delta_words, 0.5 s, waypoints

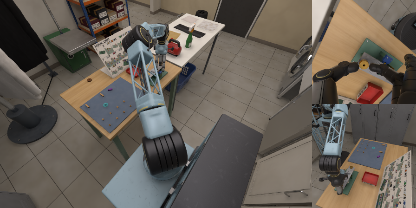R 44 780 1020, -1 99 -10, -13 -10 -99, 25, tips 0 -25 158, 30 114 165, 0 23 160, -30 113 166. Base. Camera 863, 0 81 59, 100 0 0

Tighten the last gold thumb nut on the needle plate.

R right 2 up 1 near 1 ccw 48 open 1t500500500i500510493m500500500r500511492 B500500500
